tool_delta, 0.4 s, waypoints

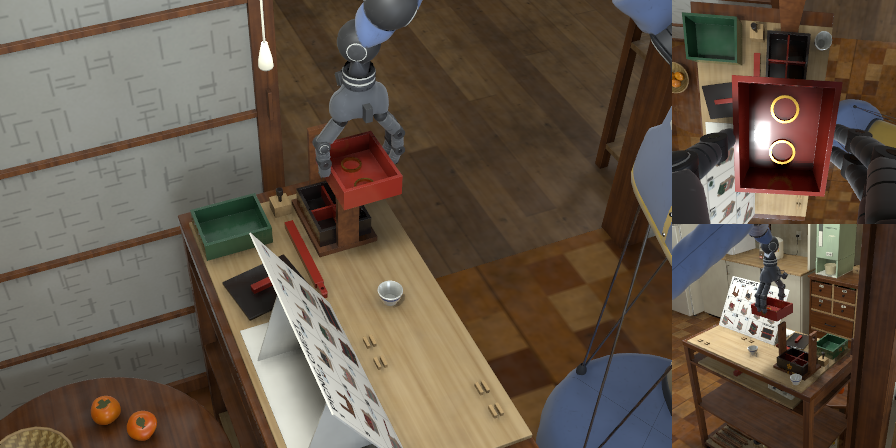R 31 1170 1372, 0 100 -1, 93 0 37, 114, tips 0 -70 177, 15 67 179, -15 67 179. Base. Camera 1478, -1 70 71, 100 1 0

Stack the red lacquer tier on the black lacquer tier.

R613502469500501500485t500517501i500487501m500487501 B500500500
